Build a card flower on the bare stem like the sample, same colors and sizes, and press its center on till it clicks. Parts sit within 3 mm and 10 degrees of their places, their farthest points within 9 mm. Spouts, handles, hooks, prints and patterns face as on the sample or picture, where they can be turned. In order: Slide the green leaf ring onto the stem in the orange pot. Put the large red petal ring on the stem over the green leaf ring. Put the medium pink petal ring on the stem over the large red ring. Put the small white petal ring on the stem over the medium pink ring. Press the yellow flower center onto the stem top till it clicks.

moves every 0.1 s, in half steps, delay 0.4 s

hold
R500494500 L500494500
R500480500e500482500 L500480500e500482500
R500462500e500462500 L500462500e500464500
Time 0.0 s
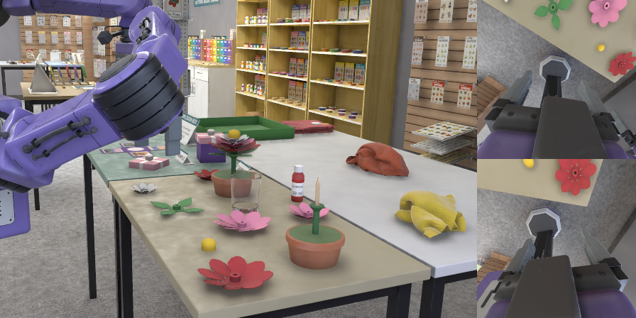C513 R462551495500600500567500426094e469517413 L437535574500600500567500426094e354482566

R500444500e500446500 L500444500e500446500
R498434499e500436500 L498434499e501440498
R498436499e500438500 L498436499e501438498
R500446500e501442498 L498446499e499440502
R500466500 L500466500e499458502
hold
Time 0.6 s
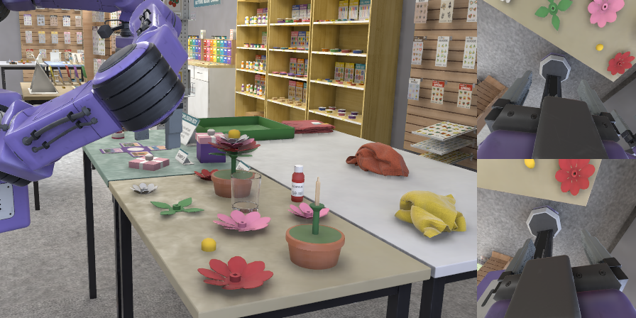C513 R462547495500600500567500426094e468512413 L437531574500600500567500426094e354478566

hold
hold
hold
hold
L492508509500502500460
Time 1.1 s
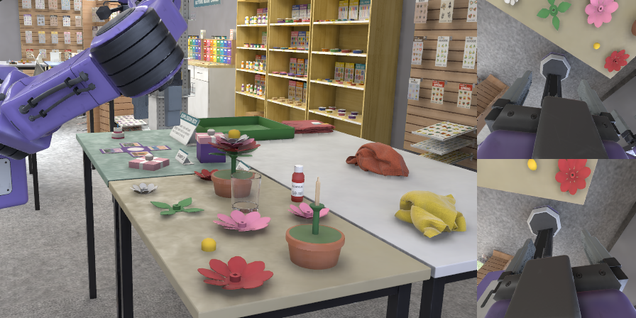C513 R462538495500600500567500426094e468503413 L437521574500600500567500426094e354468566

L485522519500502500460
L472542537500506500460
L461560553500510500475
L451576568500514500500
L442586577500516500500
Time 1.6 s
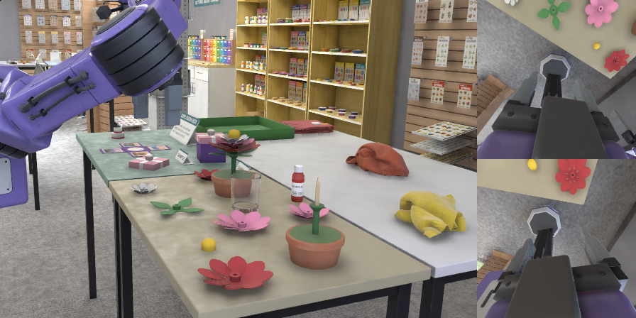C513 R462537495500600500567500426094e468503413 L437522574500600500567500426058e353468566

L441590579500518500500e451524564
L442588577500518500500e453528565
L448580569500516500500
L457568560500512500500
L466554547500510500500
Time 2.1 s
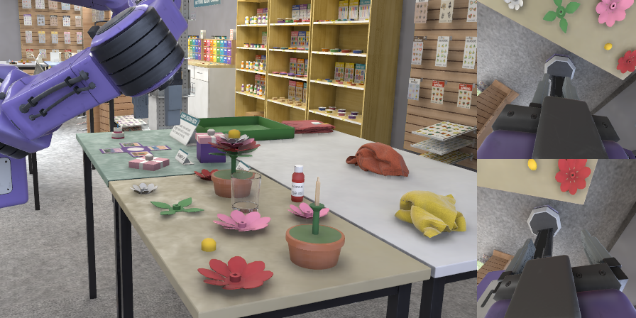C513 R462537495500600500567500426094e468503413 L429534585500600500562500421029e347469573

L475540534
L484524520
hold
hold
hold
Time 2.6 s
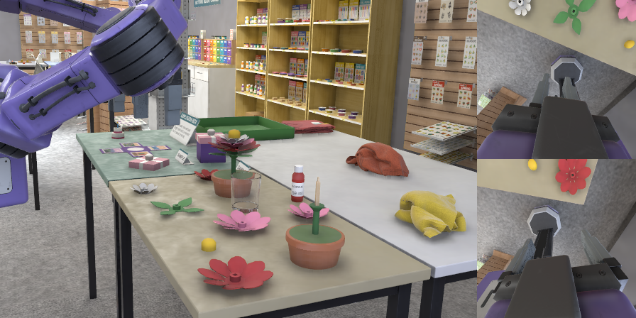C513 R462537495500600500567500426094e468503413 L420548597500600500554500416029e340474584

hold
B501500500
B509500502
B523500506
B539500511
B552501515
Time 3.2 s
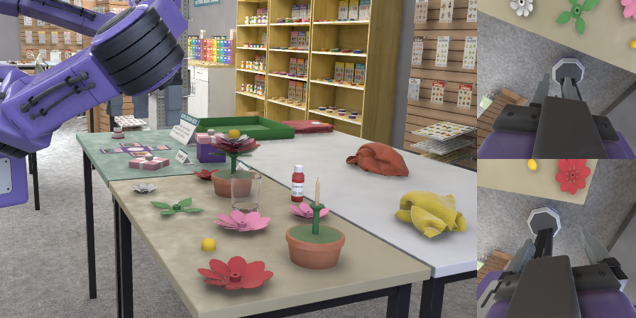C513 R462537495500600500567500426094e468503413 L419550599500600500553500415029e338475585

B559501517
B559501516
B553501513
B541500511
B526500506
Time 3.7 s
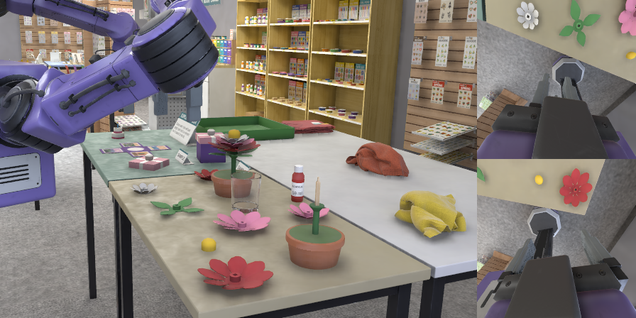C513 R473537509500600501570500428094e480503425 L426550612500600500556500417029e345475594

hold
hold
hold
hold
hold
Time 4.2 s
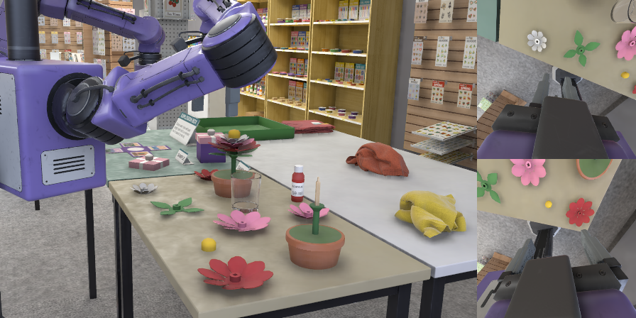C513 R488538529500600500572500431094e499503447 L438551630500600499559500419029e358475610

hold
E505499
E526495
E556490
E583485
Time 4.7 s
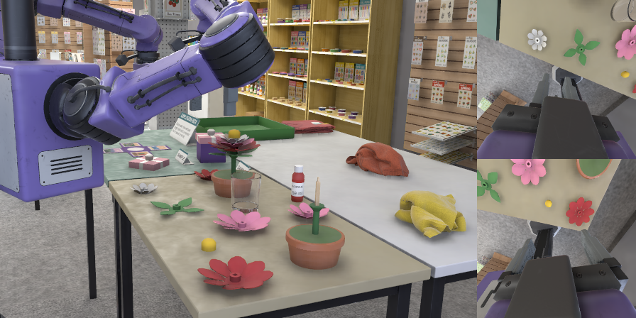C513 R487537528500600500572500431094e499503447 L437550629500600500559500419029e358475610

E593483
E580485
hold
hold
hold
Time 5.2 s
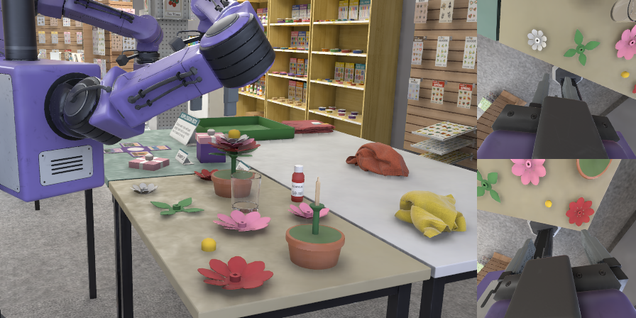C513 R487537528500600500572500431094e500503447 L437550629500600500559500419029e358475610

hold
hold
hold
hold
L512500488
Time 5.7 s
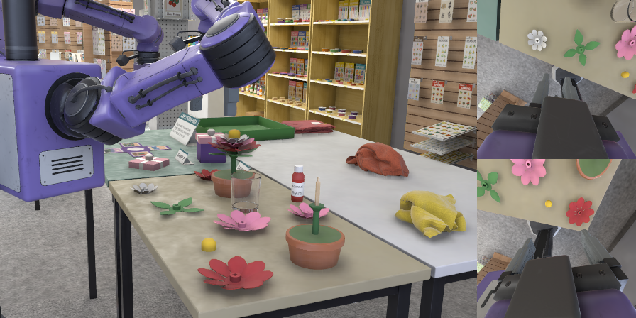C513 R487537528500600500572500431094e500503447 L437550629500600500559500419029e358475610

L526500476
L548504456
L564514444
L573536435
L575560434e577514489
L567588440e579526497
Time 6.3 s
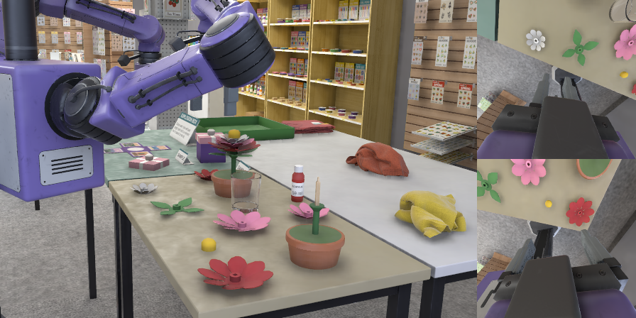C513 R487537528500600500572500431094e500503447 L439550627500600500559500419029e359475609

L558610449e577534502
L543628461e574542506
L534638470e571548508
L524642477e565554510
L518644482e563558511
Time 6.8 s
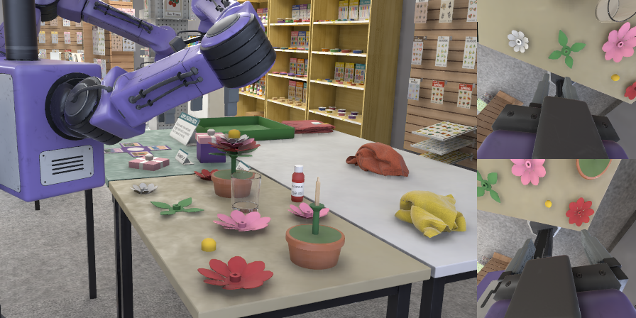C513 R488537528500600500572500431094e500503447 L452560616500600500559500419029e372476606

L513644489e560562513
L507640492e557564512
L503626496
L502610499
L500586500
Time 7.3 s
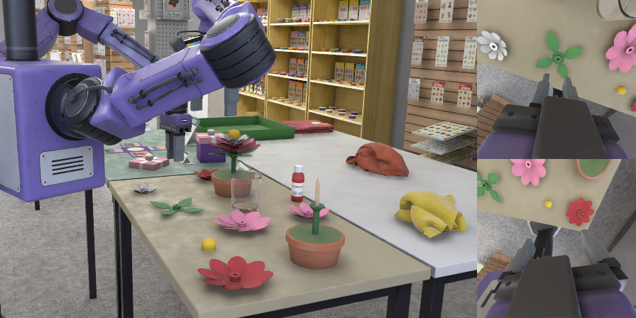C513 R488537528500600500572500431094e499503447 L458586611500600500559500419029e386485607

L500564500
L500538500
hold
hold
hold
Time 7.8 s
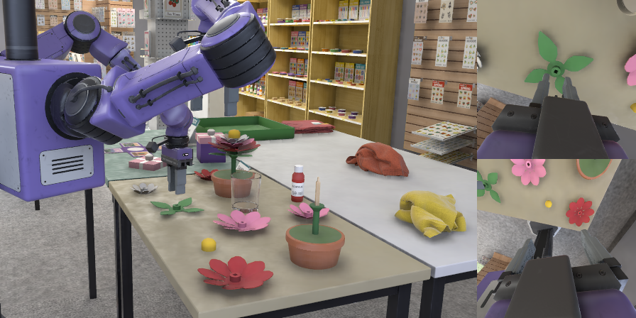C513 R488537528500600500572500431094e500503447 L459608610500600500559500419029e396497609

hold
L498514501
L496526502
L496536502
L499536503
L500526500
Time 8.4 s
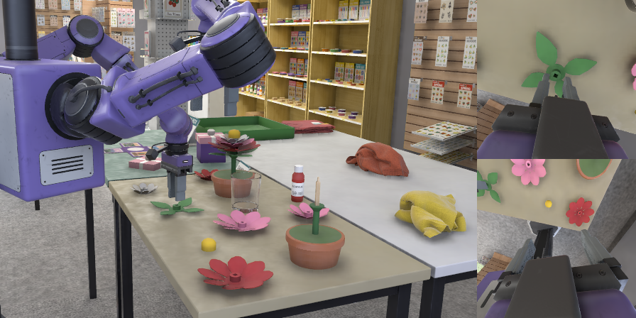C513 R487537528500600500572500431094e500503447 L459611610500600500559500419029e398499609

hold
L500506500
L498502501500500500490
hold
hold
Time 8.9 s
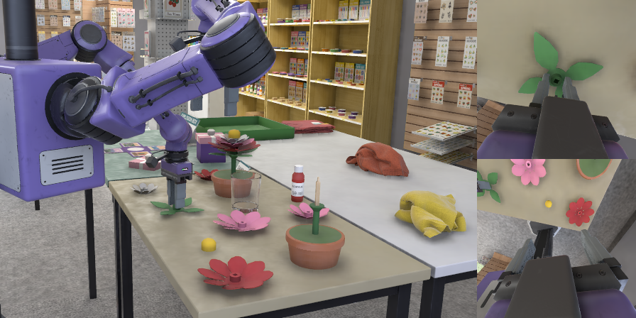C513 R488537528500600500572500431094e500503447 L459617610500600500559500419029e399503609

L500500500
L500498500500500500496
L500482500
L500460500e483476502
L500426500e471458501
L499394503e459442498
L499368503e449430496
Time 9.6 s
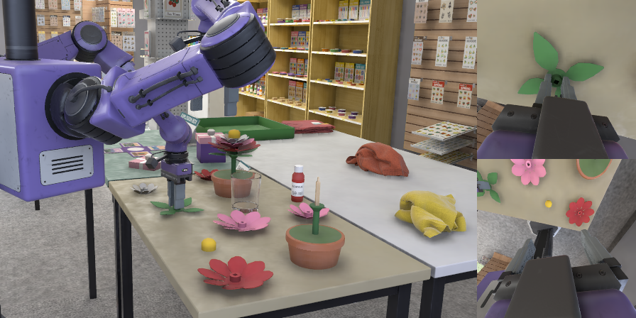C513 R487537528500600500572500431094e500503447 L459618610500600500559500419022e400503609

L498354505e443428493
L497346508e442430491
L496344515e441436489
L495344521e443444488
L494346529e446452489
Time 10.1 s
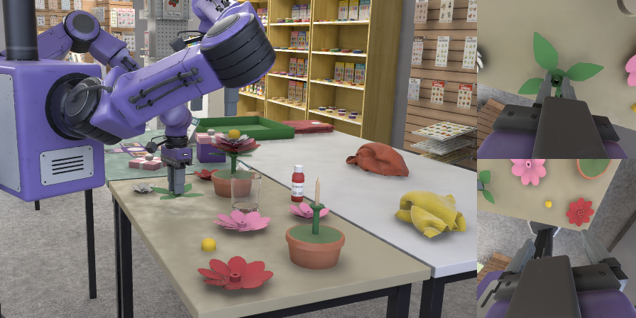C513 R488537528500600500572500431094e500503447 L459604611501600500559500419022e394495609

L492350542e450462493
L489360554e456472497
L487384569e464484504
L483414580e475496512
L484446586e483508520
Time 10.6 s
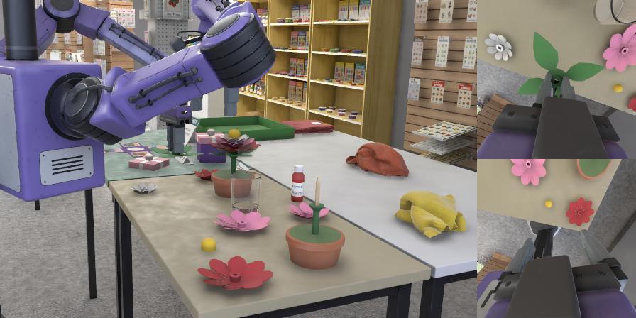C513 R487537528500600500572500431094e500503447 L458575613501600500559500419022e383483607

L484474581
L489490559
hold
hold
hold
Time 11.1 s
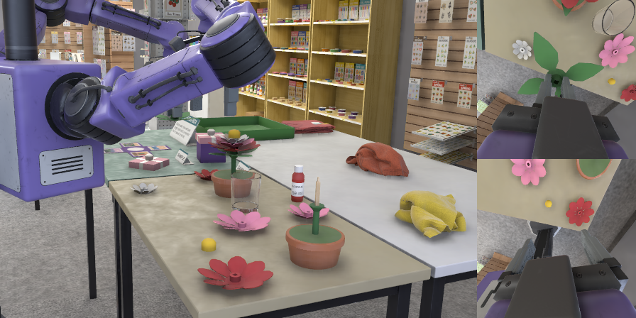C513 R487537528500600500572500431094e500503447 L456553626500600500559499419022e376479608

hold
hold
hold
B500500495
B500500487
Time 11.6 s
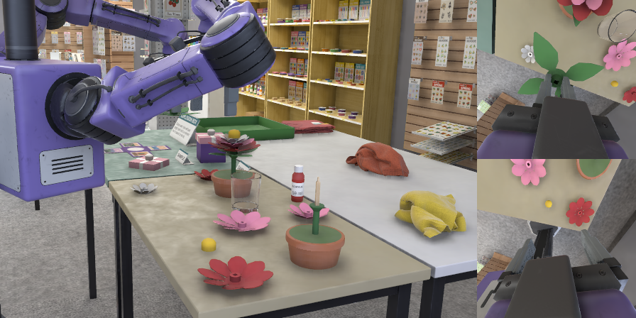C513 R487537528500600500572500431094e500503447 L454552633500600500559500419022e375481610

B500500476
B500500466
L503500496 B500500456
R501500497 B500500447
R501500497 L503500498 B500500439
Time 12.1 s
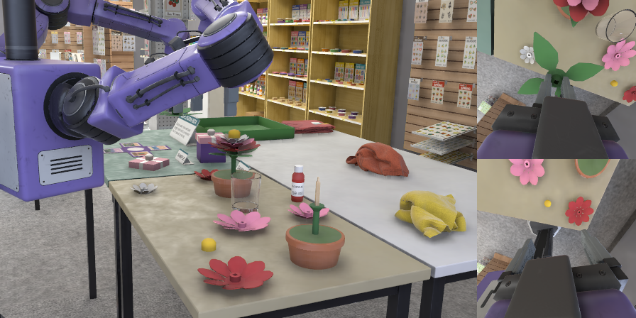C513 R488537526500600500571500430094e499503446 L457552632500600500557500418022e376481610

B500500432
R499500496 B500500426
B499500421
B499500417
B500500414
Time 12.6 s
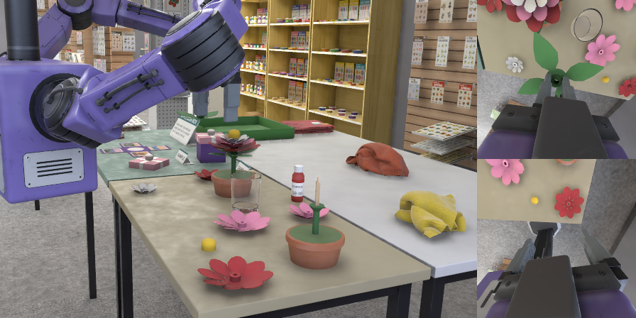C513 R489537507500600500558500418094e488503428 L477552617500600500542500409022e393481610

L499498499 B500500412
B500500412
B500500412
B500500414
B500500417
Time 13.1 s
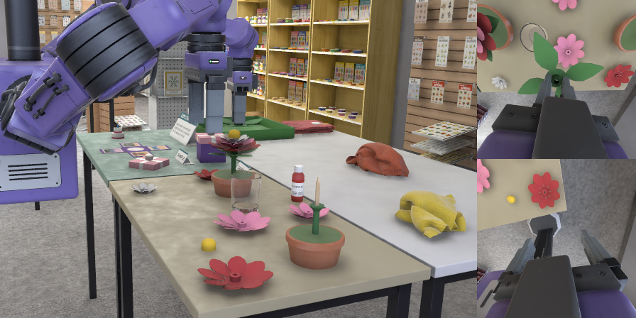C513 R485537477500600500533500405094e462503403 L504552586500600500515500401022e421481604

B499500422
B500500427
B500500434
B500500441
R502500502 B499500450
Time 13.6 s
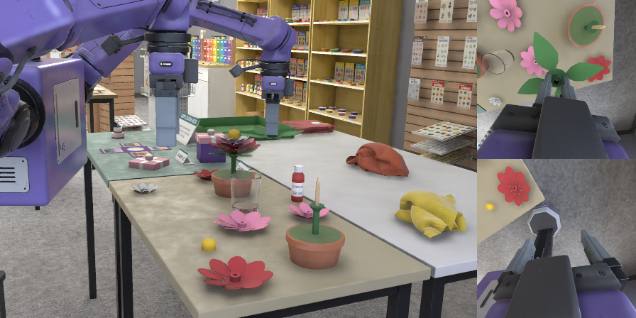C513 R471537449500600500503500400094e427503384 L522552547500600500485500401022e447481588

L499500504 B500500459
B500500468
B500500478
B500500488
R502500504 L500500504
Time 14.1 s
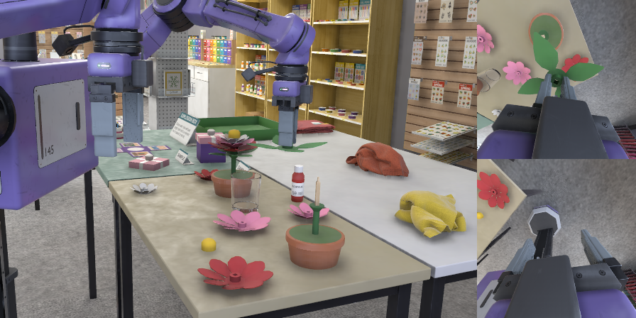C513 R457538431500600500482500402094e398503377 L527552517500600500465500406022e464481572

hold
hold
L500500502
hold
R500498498
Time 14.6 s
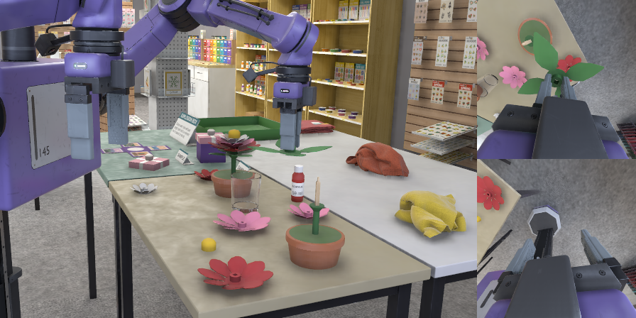C513 R453537428500600500477500403094e389503377 L527552509500600500460500408022e468481566

hold
hold
hold
hold
L514500507
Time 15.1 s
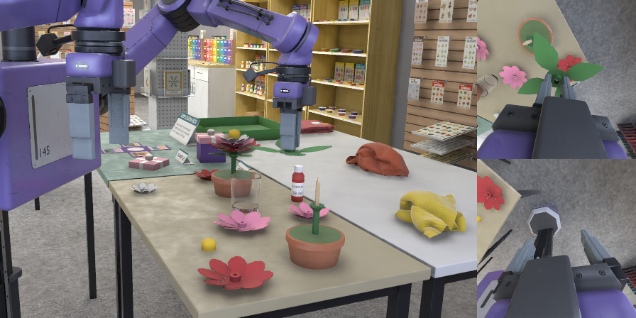C513 R453537428500600500477500403094e389503377 L527552509500600500460500408022e468481566

L529500516
L554504530
L575510541
L587524546
L585538546
L570554537
L550564528
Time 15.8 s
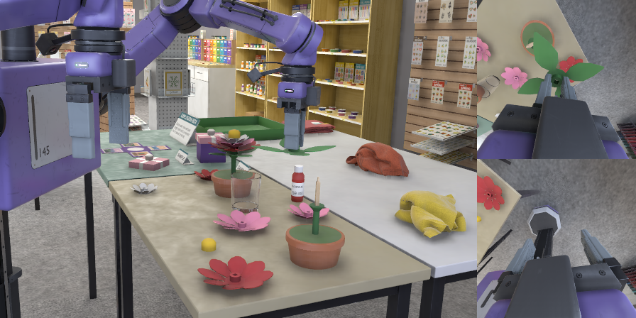C513 R453537428500600500477500403094e389502377 L531552511500600500460500408022e469482566

L529562516
L515552509
L508534505
hold
hold
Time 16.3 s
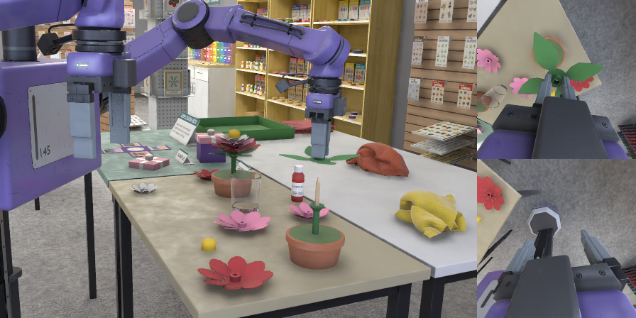C513 R453537428500600500477500403094e389502377 L545559519499600500460499408022e476491564

hold
hold
L502498502500484500500
L504498504500470500500e500500498
L506498504500456500500
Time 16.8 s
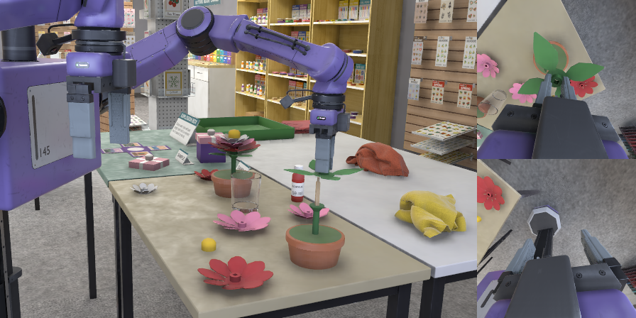C513 R453537428500600500477500403094e389502377 L547566520500600500460500408022e478495564

L506498504500452500500
L506500504500448500500
L506498504502448500500
L506500504500448500500
L506498506500448500500
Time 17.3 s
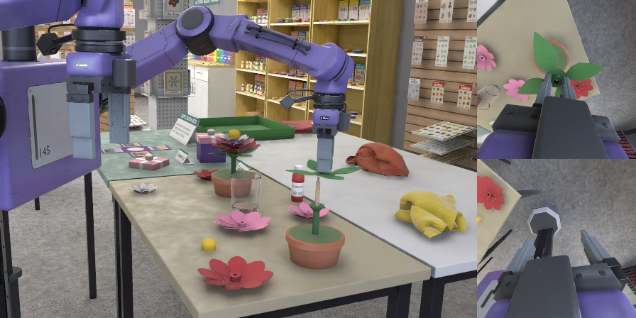C513 R453537428500600500477500403094e389502377 L548566521500600500474500403022e478494564

L508500507500450500500
L508498507500452500500
L506500504500464500500
hold
hold
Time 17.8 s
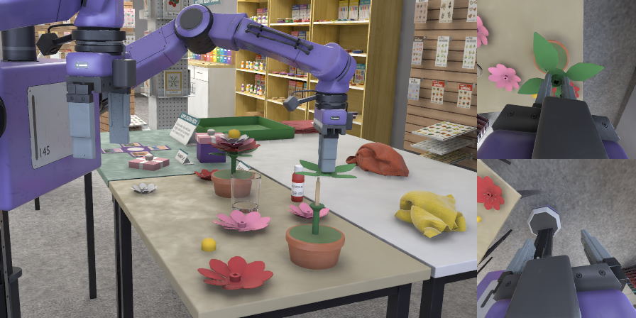C513 R453537428500600500477500403094e389502377 L549566522500600500508500400022e477494561

hold
hold
hold
L496502504
L492504505
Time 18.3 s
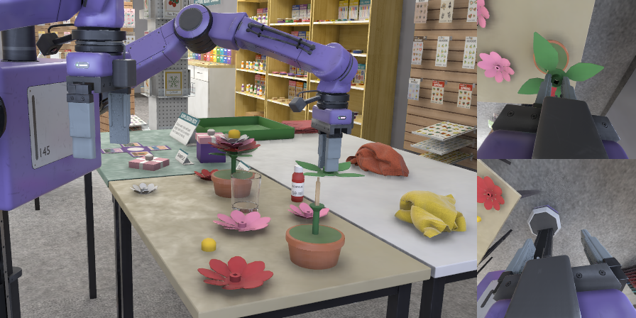C513 R453537428500600500477500403094e389502377 L550566522500600500527500404022e477493560

L489506509500498500500
L487506509e497492516
L489506509e497494516
L487506509500498500500
L487506509
L487506509500498500500
L487506509500496500500
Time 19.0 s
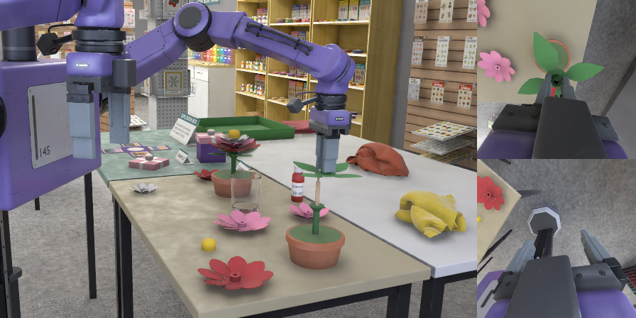C513 R453537428500600500477500403094e389502377 L549567523500600500528500404022e476492561

L489506509
L491508507
L496512506
L498514502
L500516500
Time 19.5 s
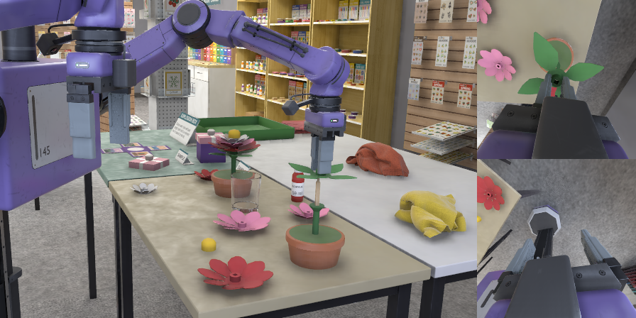C513 R453537428500600500477500403094e389503377 L546568525500600500529500404022e475491564

L500516500
L500516500
L498514500
L498514500
L500514500
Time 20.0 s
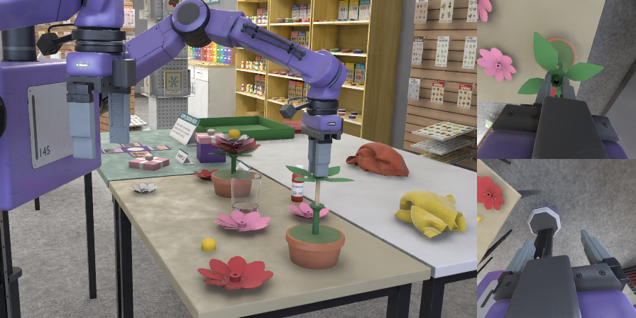C513 R453537428500600500477500403094e389502377 L545570526500600500530500405022e475490565

L498516500
L498516500
L498514500
L500514500
L500514500
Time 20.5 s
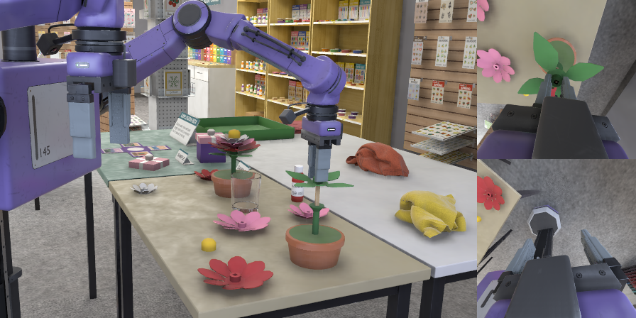C513 R453537428500600500477500403094e389502377 L545573526500600500530500405022e476491564

L500516500
L500516500
L500516500
L500514500
L500514500
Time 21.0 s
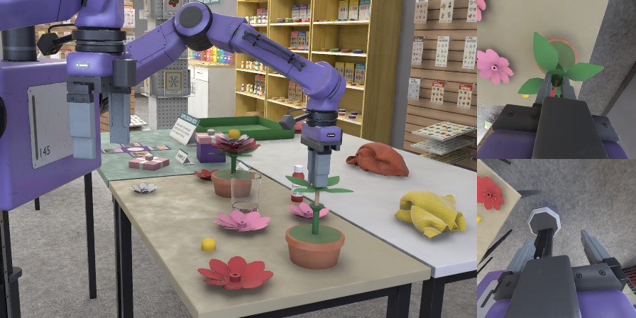C513 R453537428500600500477500403094e389502377 L545576526500600500530500405022e476492564

L500514500
L498516500
L500516500
L500516502
L500516502
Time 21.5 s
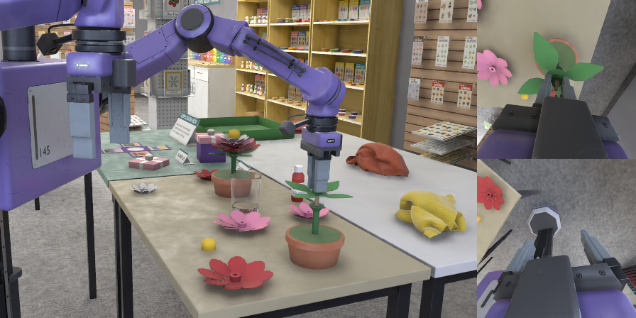C513 R453537428500600500477500403094e389502377 L545579526500600500530500405022e477493564

L500514500
L498514500
L500514500
L500514500
L500516500
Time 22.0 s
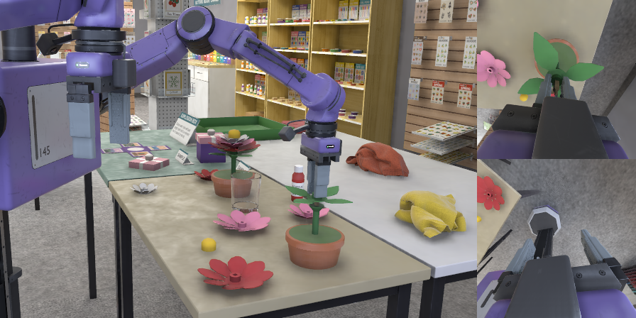C513 R453537428500600500477500403094e389502377 L545582526500600500530500405022e478494563

L500516500
L500516500
L498516500
L500500500
hold
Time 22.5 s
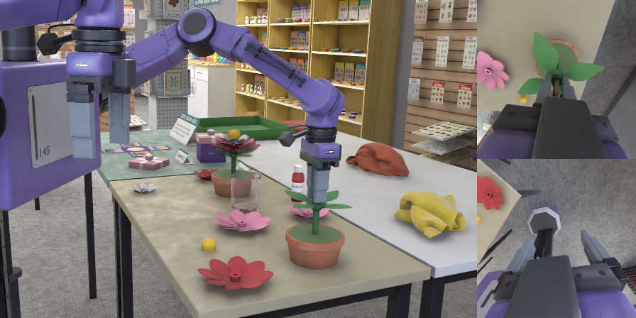C513 R453537428500600500477500403094e389502377 L545585526500600500530500405022e478495563

hold
hold
hold
hold
L498500500500500500510
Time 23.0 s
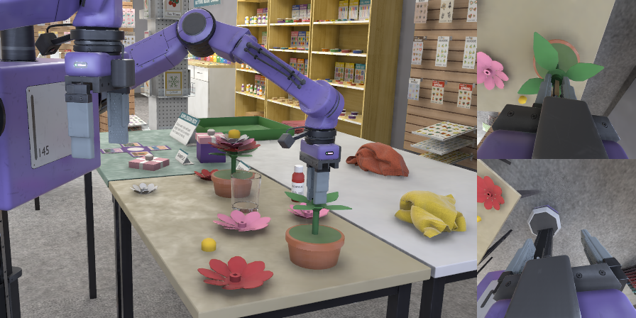C513 R453537428500600500477500403094e389503377 L545585526500600500530500405022e478496563

L500500500500500500504
L500498500
L500484500
L498464500500500500503
L498438500
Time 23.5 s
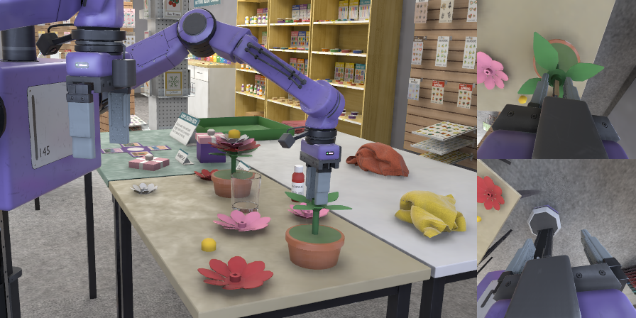C513 R453537428500600500477500403094e389502377 L545585526500600500530500405032e478496563

L498422500
L498420500
L498428500
L485446491
L469462480
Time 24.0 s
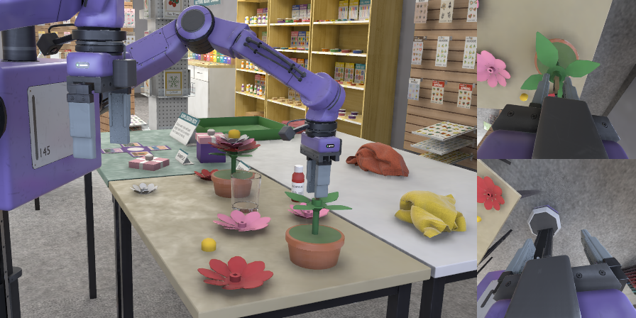C513 R453537428500600500477500403094e389502377 L545580526500600500530500405029e477494563

L441478462
L416488446e464454495
L394500432e459450491
L383510426e457454485
L379528423
